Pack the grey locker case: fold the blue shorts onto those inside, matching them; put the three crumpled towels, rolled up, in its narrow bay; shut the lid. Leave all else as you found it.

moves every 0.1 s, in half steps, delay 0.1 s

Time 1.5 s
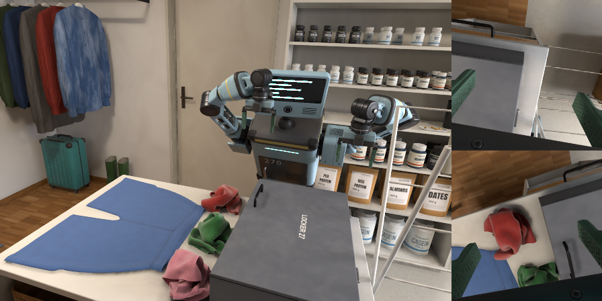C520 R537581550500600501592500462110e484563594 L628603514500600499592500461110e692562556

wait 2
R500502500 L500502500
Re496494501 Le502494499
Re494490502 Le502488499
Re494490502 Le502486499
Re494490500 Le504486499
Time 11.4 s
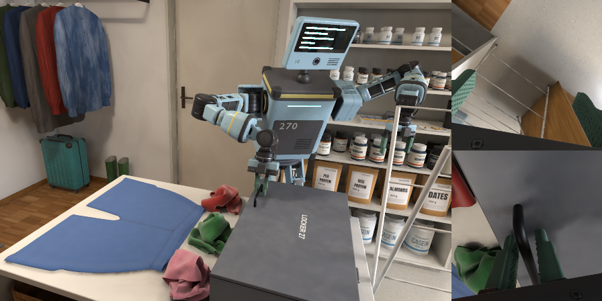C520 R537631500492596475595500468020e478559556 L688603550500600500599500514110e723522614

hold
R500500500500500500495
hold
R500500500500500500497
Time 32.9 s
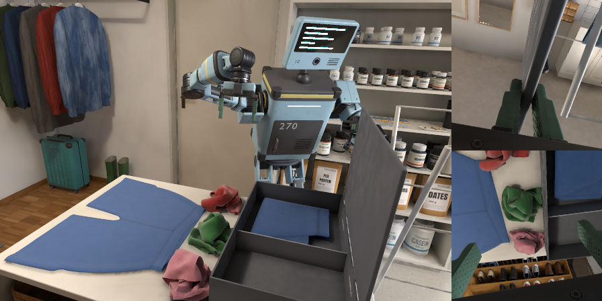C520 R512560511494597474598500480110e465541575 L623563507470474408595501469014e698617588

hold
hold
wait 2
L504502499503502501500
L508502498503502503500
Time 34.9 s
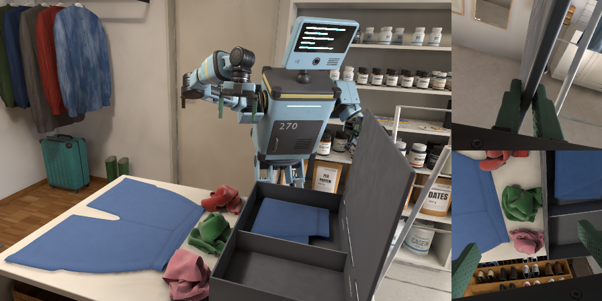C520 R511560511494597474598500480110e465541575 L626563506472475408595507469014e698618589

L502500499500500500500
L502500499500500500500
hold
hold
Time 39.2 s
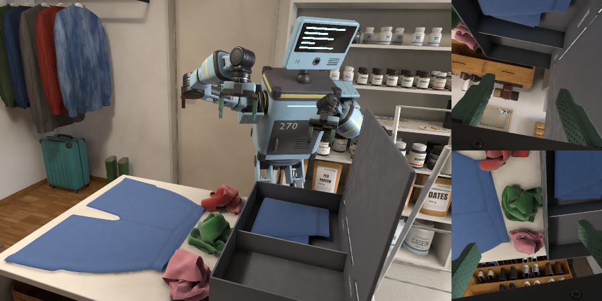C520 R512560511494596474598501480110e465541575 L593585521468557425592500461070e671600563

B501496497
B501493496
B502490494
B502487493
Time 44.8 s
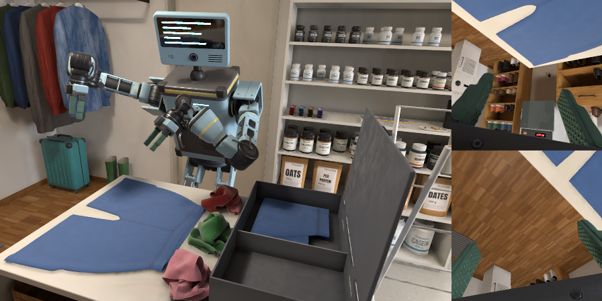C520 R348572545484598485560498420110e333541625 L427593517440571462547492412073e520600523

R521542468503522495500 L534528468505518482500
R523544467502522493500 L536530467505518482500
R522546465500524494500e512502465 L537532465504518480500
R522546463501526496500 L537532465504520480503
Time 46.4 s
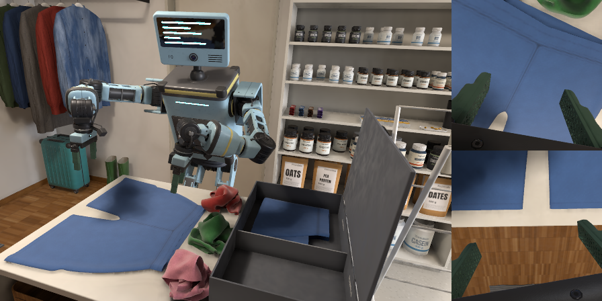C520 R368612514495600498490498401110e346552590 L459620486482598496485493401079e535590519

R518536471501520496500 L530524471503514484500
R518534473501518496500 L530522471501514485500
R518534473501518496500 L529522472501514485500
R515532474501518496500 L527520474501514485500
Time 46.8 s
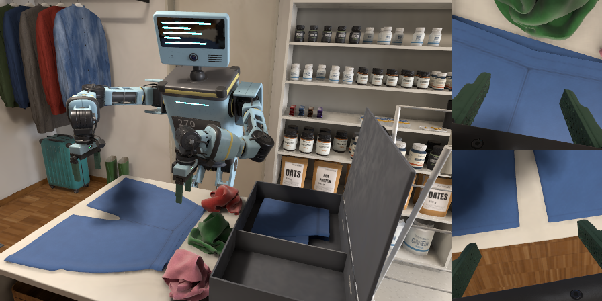C520 R372619507498600500475499403110e352557583 L466626479494600499473498404079e534588519

R510520484 L516512484501508491500
L504502494
hold
hold
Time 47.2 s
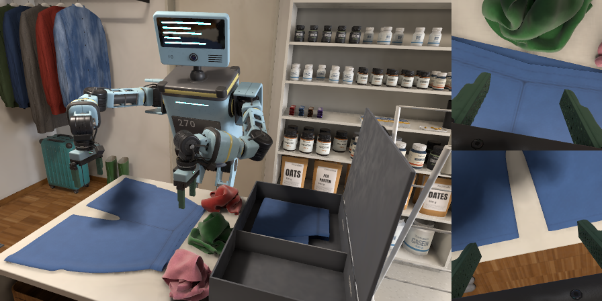C520 R374623505500600500469500405110e355560580 L469628476500600500469500405079e532587518

R494516502 L497514499
R490534501 L495530497500500500503
R487542504 L493536498
R487540504 L493534498
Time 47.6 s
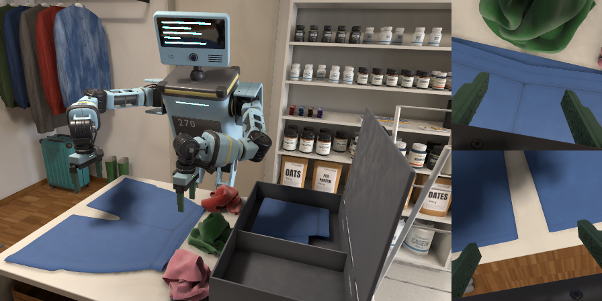C520 R372628505500600500469500405110e355562580 L468632476500600500469500405082e532588519

R485546505e497516503 L494538500
R484550503 L493542498
R484550503 L495544497
R485550505 L493544498
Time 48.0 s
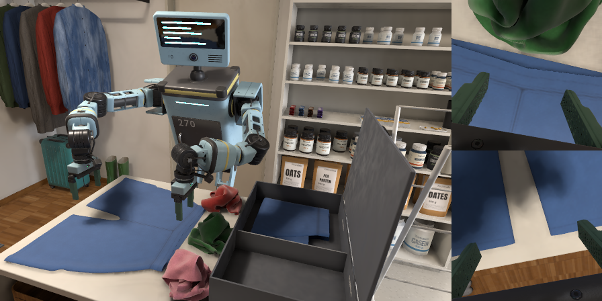C520 R369638506500600500469500405110e354566580 L467641476500600500469500405082e530592520

R483550506 L493542498500498500500
R485550505 L493542498500498500503
R487546504 L495540497
R486542502 L492536496498500501500
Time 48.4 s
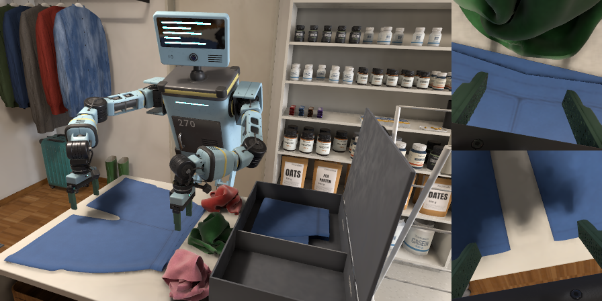C520 R366649507500600500469500405110e354572581 L465650476500600501469501405085e528595521

R486540502 L493534498
R490536503 L496532499
R495522504 L497518499
R498506501
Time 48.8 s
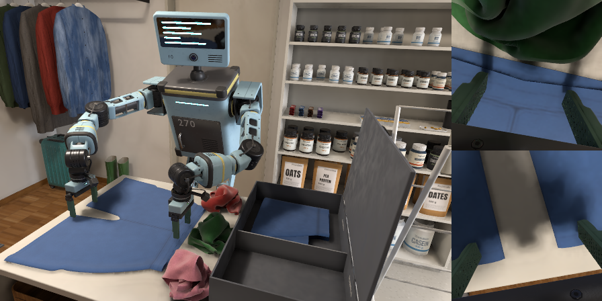C520 R363657508500600500469500405110e355577581 L464657475500600500469500405085e525598522

hold
L500500500
hold
R500502500 L500504500
R500506500 L500506500
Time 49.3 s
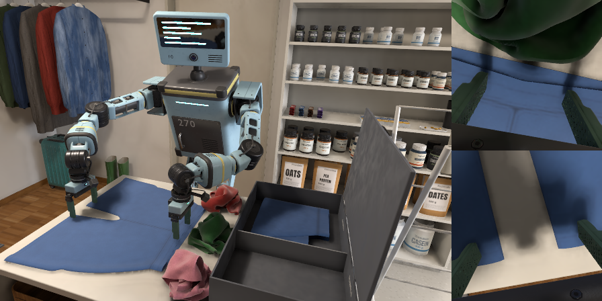C520 R363657507500600500469500405110e355577581 L464657475500600500469500405085e525598522

R500508500 L500506500
R500506500 L500506500
R500506500 L500506500
R500506500500500500493 L500506500500500500494
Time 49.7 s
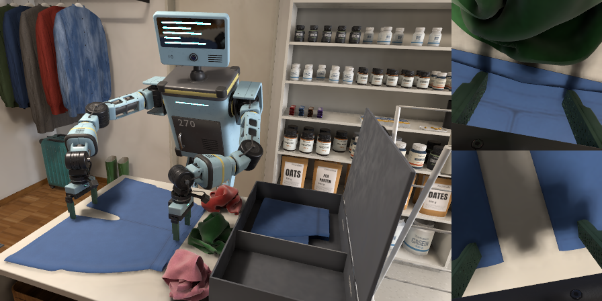C520 R363659507500600500469500405110e355578581 L464659475500600500469500405085e525599523

R500506500
R500506500 L500504500
R500506500500500500497 L500504500
L500506500
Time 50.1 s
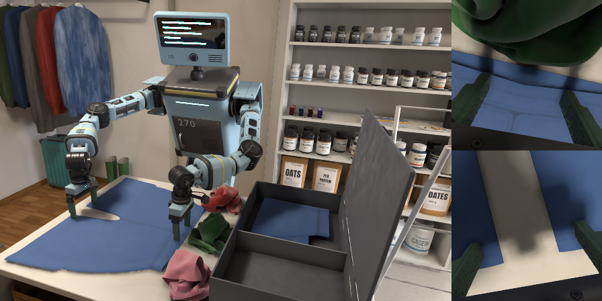C520 R363659507500600500469500405100e355579581 L464660475500600500469500405079e525599523

R500508500 L500506500
R500506500500500500494 L500506500500500500494
L499504498
L499506498
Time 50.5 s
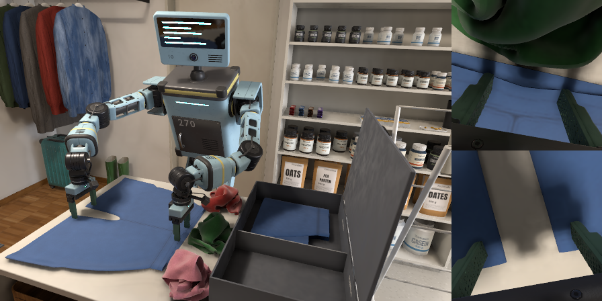C520 R363659507500600500469500405095e356579581 L464661475500600500469500405073e525600523

R500508500 L499506498
hold
R500506500 L499506498
hold
hold
R500508500
hold
hold
R500506500
hold
hold
R500508500
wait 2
L500508500
R500506500
L499506498
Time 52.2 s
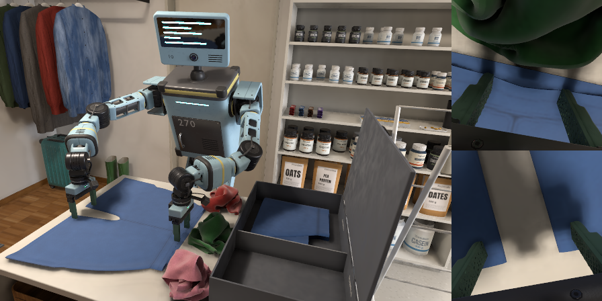C520 R363659507500600500469500405095e356579581 L464661475500600500469500405073e524600523

R500508500
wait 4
L499508498
hold
hold
L500506500
hold
hold
L499508498
R500506500
hold
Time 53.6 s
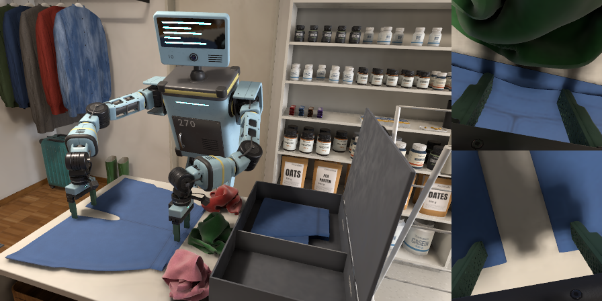C520 R363659507500600500469500405095e356579581 L464661475500600500469499405073e524600523

R500508500 L499506498
hold
hold
hold
hold
L500508500
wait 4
L499506498
hold
L499508498
hold
hold
hold
R500508500500500500492 L500506500500500500494
hold
L499508498
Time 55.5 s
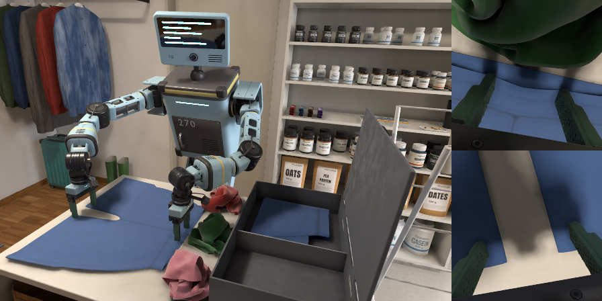C520 R363659508500600500469500405087e356579581 L464661475500600500469499405067e524600523

L499508498502500499497
R499508498500500500492 L500508500500500500494
hold
R498508501500500500497 L502508499501500497497
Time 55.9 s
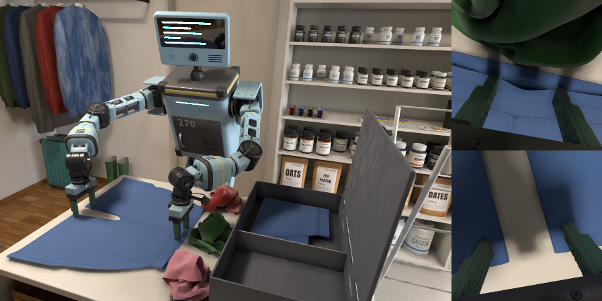C520 R363659507500600500469500405080e356579580 L464661475499600499469499405061e524600523

hold
R498508501500500500494 L502508499500500500496
hold
R498508501501500502497 L502508499502500499497
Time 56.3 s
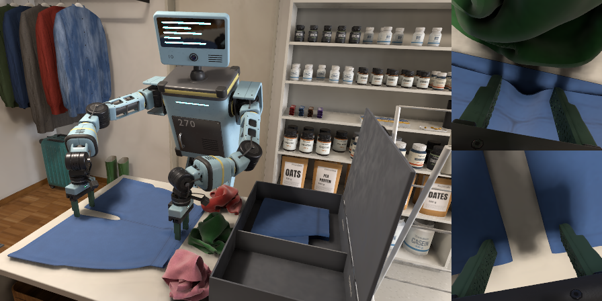C520 R363659507500600500469500405072e356579581 L464661475499600499469499405055e524600523

hold
R498508501500500500494 L502508499499500498496
hold
R500506500500500500497 L503508501500500500497
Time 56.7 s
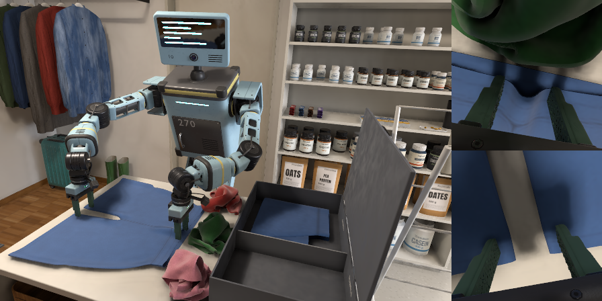C520 R363659508500600500469500405064e356579581 L464661475500600499469499405049e524600523

hold
R497508499500500500494 L502508499502500499496
hold
R498508501501500502497 L502508499499500498497
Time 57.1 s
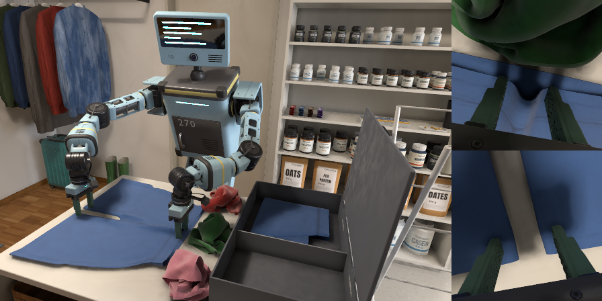C520 R363659507501600500470500405056e356579581 L464661475499600500469500405043e524600523

hold
R498508501500500500494 L502508499502498499496
hold
R497508499500500500492 L502508499499500498493
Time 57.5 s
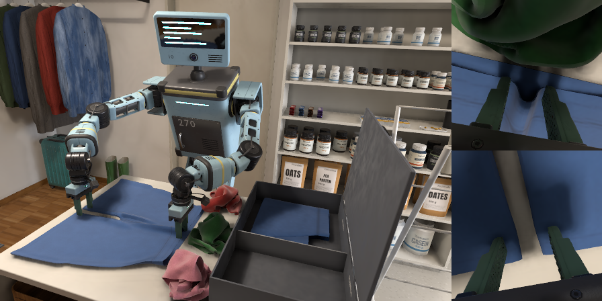C520 R363659507500600500470500405048e356579581 L464661475499600500470500405037e524600523

hold
R498508501501502502497
hold
R498506501500500500494 L502508499502500499494
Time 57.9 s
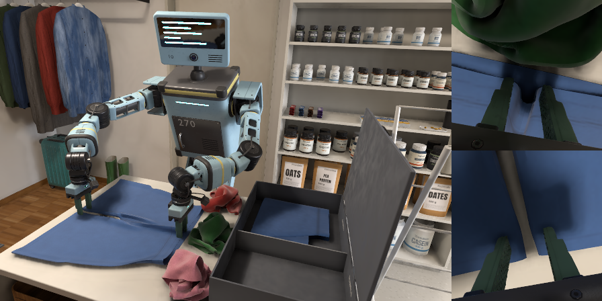C520 R363659507500600500469500405038e356579581 L464661475500600499470499405031e524600523

hold
R498508501500500500497 L502510499500500500497
L502508499
R498508501501500502494 L502508499501500497496
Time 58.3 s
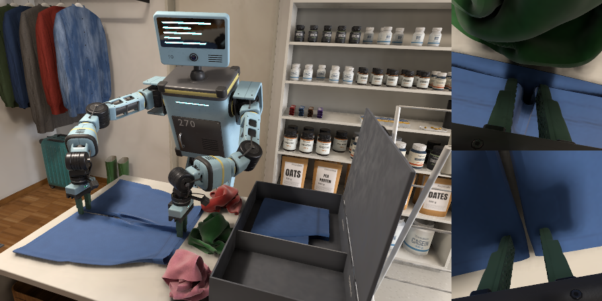C520 R363659507500600499469500405030e355579581 L464661475499600499469499405023e524600523

hold
R497508499500500500491 L502508499500500500493
L502508499500500500500
hold
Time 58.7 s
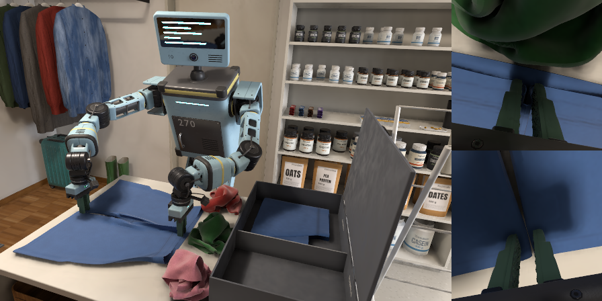C520 R363659508500600499469500405016e355579581 L464661475499600500469499405013e524600523

hold
R500508500500500500493 L502508499499500498496
hold
R499508498500500500497
hold
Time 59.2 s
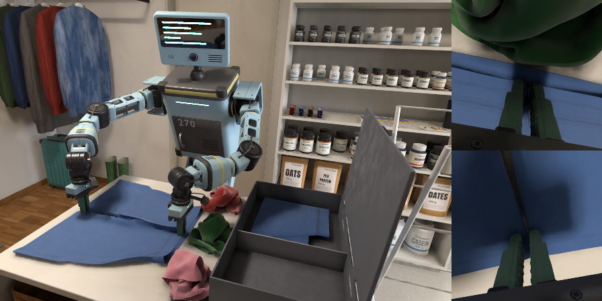C520 R363659508500600499469500405009e355579581 L464661475500600499469499405009e524600523

R499506498500500500507 L502510499502500499497
L502508499502500499507
R499508498
R500508500500500500497
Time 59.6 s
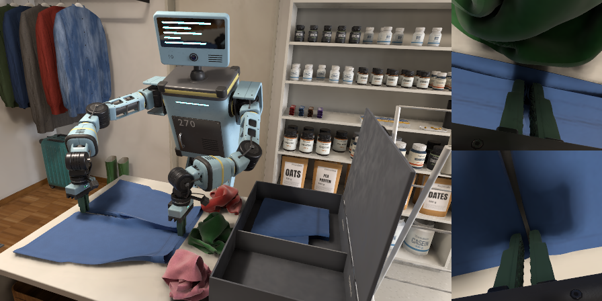C520 R363659507500600500469500405009e355579581 L464661475500600500469500405009e524600523

hold
hold
R497508499501500502507
L502510499
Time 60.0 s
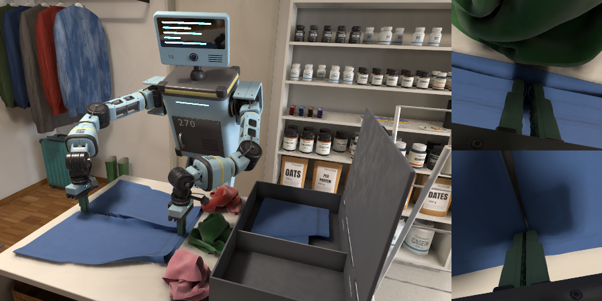C520 R363659508500600500470500405002e355579581 L464661475500600500469500405009e524600523

hold
hold
R500508500500500500495 L504508499499500498490
hold
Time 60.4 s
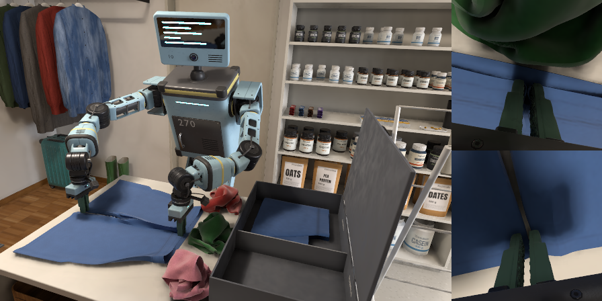C520 R363659507500600500470500405008e356579580 L464661475500600500469500405009e524600523

hold
R497508499
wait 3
R497506499
hold
R497508499
hold
L502510499
hold
hold
L502508499
R497506499
hold
R497508499
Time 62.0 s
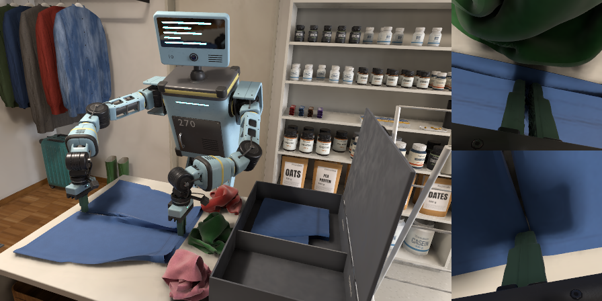C520 R363659508500600500470500405000e356579581 L464661475500600499469499405006e524600523

hold
hold
hold
R497506499
hold
R497508499
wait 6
R497506499
hold
R497508499
hold
hold
hold
hold
R497506499
hold
R497508499
hold
hold
hold
hold
R497506499
hold
R497508499
hold
hold
hold
R497506499
hold
R497508499
hold
hold
L499502498500500500500
hold
hold
hold
L499502498
hold
hold
hold
R497496499 L499502498500500500524
R497484499500502500540 L499502498500500500540
R499478498500502500540 L500500500500500500540
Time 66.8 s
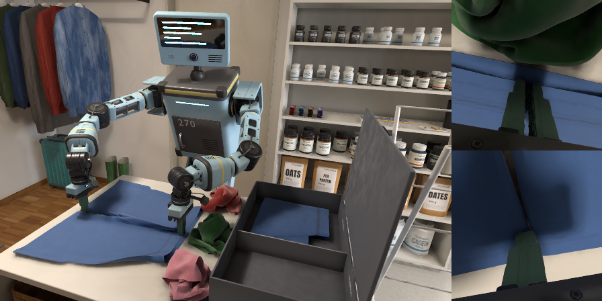C520 R363659508500600500470500405000e355579581 L464661475500600499469499405010e524600523

R502478499500500500540 L501502502500500500540
R500486500500500500540 L501502502500500500540
R498496501500500500540 L500502500500500500535
R498502501500500500540
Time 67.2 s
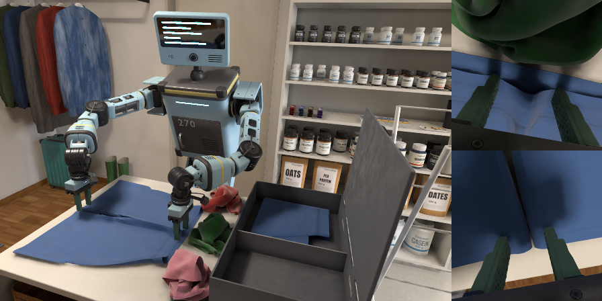C520 R363655507500600500469500405046e354576581 L464661475500600499469499405067e524600523

R500502500500500500540
R500502500500500500535
hold
R500500500
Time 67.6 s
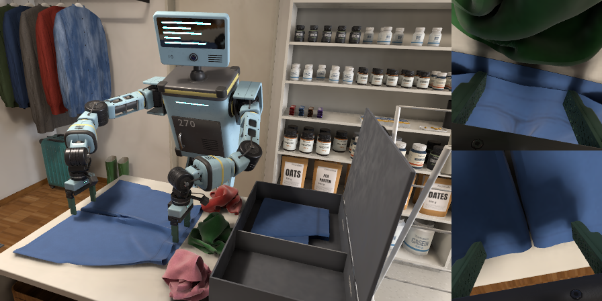C520 R363655507500600500469500405104e354576581 L464661475500600499469499405087e524600523

hold
hold
hold
L503492501502500499500
L507482502502500499497
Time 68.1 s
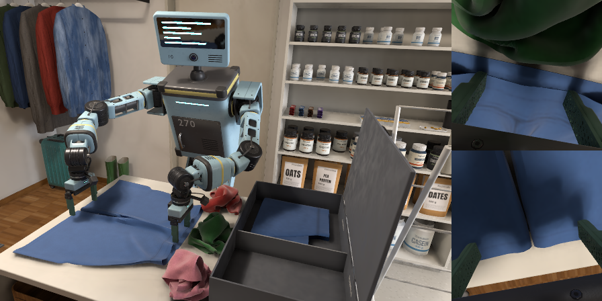C520 R363655507500600500469500405110e354576581 L464661475500600499469499405087e524600523

L517472494
L525472492
L519480494
hold
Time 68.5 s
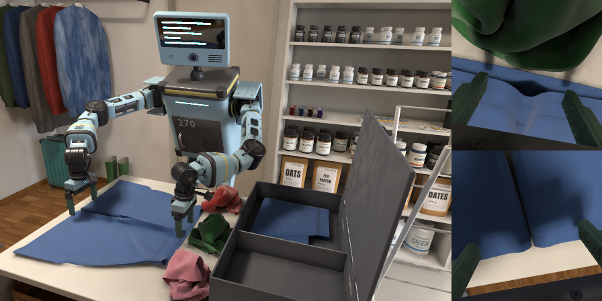C520 R363655507500600500469500405110e354576581 L468655474500600500469500405084e527598522

hold
hold
hold
hold
R501508497 L502508499
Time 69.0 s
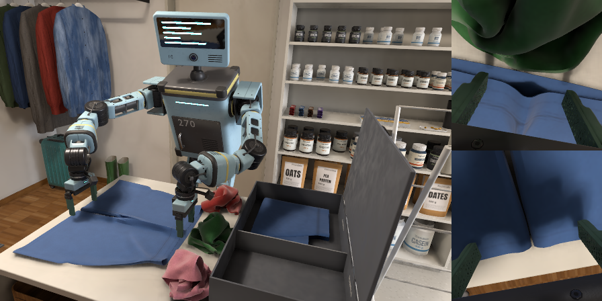C520 R363655507500600500469500405110e354576581 L468655474500600500469500405084e528598522

R501514496 L504516499500498500500
R501516496 L506522498
R501514496500498500500 L506518498
L504512499
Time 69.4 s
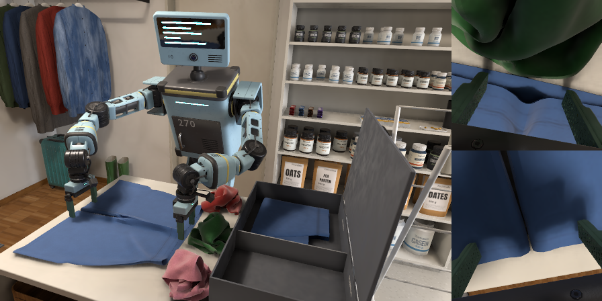C520 R363657507500600500469500405110e355578580 L469657474500600500470500405084e528599522

hold
hold
R500500500
hold
R500504500 L500504500
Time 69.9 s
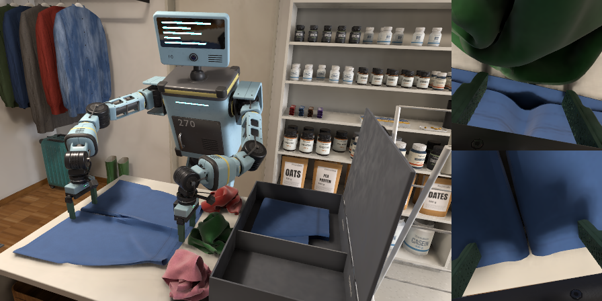C520 R363658506500600500470500405110e356578580 L469659474500600500470500405084e528599523

R500506500 L500506500
R500508500 L500508500
R500508500500500500478 L500506500500500500484
R500506500 L500504500
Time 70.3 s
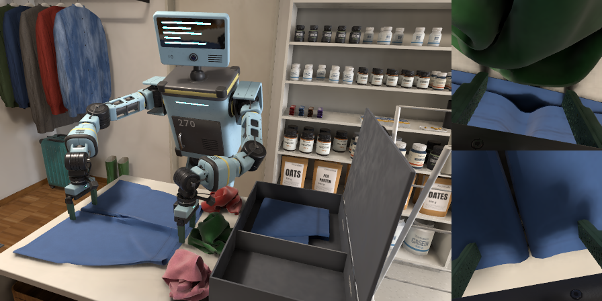C520 R363659506500600500470500405110e356579580 L469660474500600500470500405084e528600523

R500508500
hold
L500504500
L499508498
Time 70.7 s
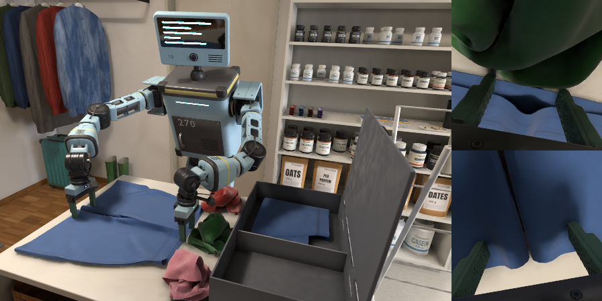C520 R363659506500600500470500405088e357579580 L469660474500600500470500405068e528600523

R500510500500500500490 L499508498500500500483
R500508500500500500490
R500508500500500500490 L500506500
R498510501500500500490 L500506500
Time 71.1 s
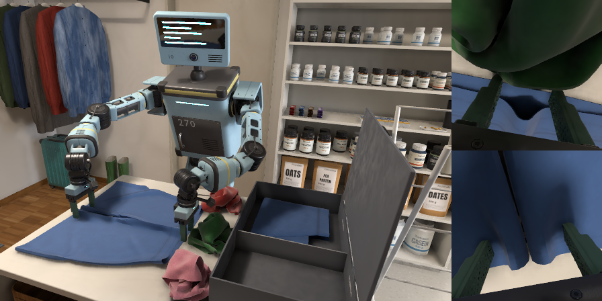C520 R363659506500600500470500405073e357579579 L469661474500600500470500405052e528600523

R499508503500500500494 L500508500500500500497
hold
R498510501500500500497
hold
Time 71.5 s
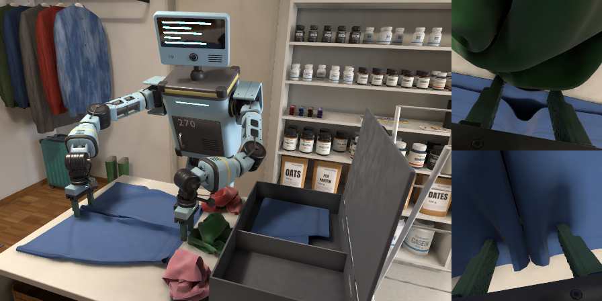C520 R363659506500600500470500405064e357579580 L469661474500600499470499405049e528600523

R498508501500500500490 L500508500502500499490
R498508501501500502490 L500508500502500499490
R498508501501500502490 L500508500499500498495
hold
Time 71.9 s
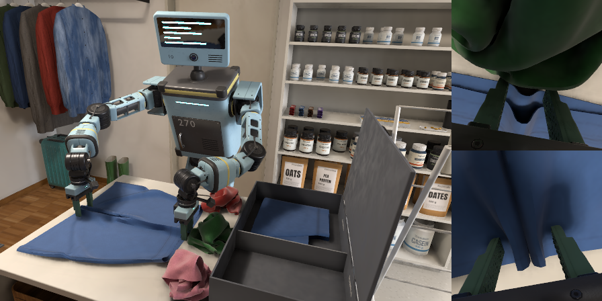C520 R363659506500600500470500405048e357579580 L469661473500600500470500405039e528600523

R498508501500500500497 L503508501502500499500
L502508499502500499497
R498510501
hold
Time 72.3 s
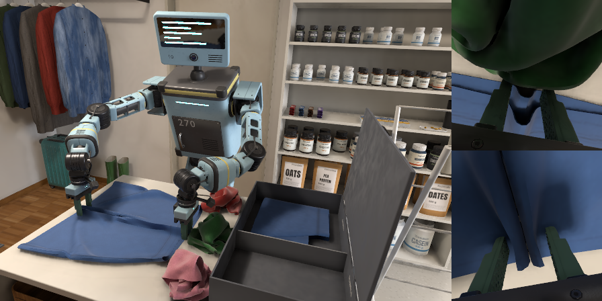C520 R363659506500600500470500405043e357579580 L469661473500600500470500405032e527600523

R498508501500500500490 L502508499500500500490
R498508501500500500490 L503508501502500499490
R498510501500500500490 L503510501501500497494
hold
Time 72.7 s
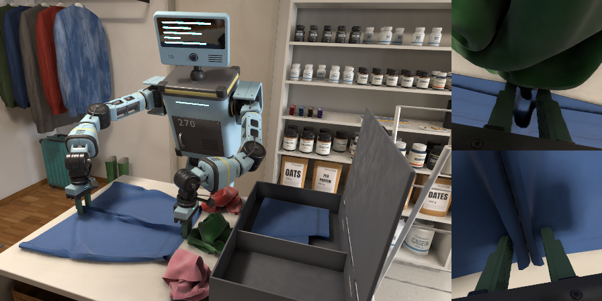C520 R363659506500600499470499405027e357579580 L469661473499600500470500405023e528600523

R498508501502500499497
hold
R498510501 L503508501
hold
